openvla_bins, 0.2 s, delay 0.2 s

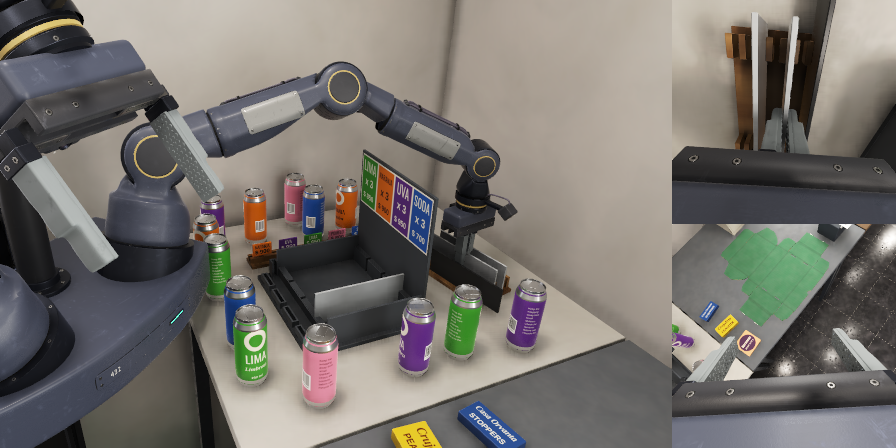R -128 -8 394, 54 83 15, -38 40 -83, 110. L 272 72 1187, -4 89 45, -83 22 -52, 5. Base. Camera 1467, 4 -89 -45

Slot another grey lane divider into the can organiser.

128 128 128 128 128 128 255 129 119 124 128 128 128 1 128 128 128
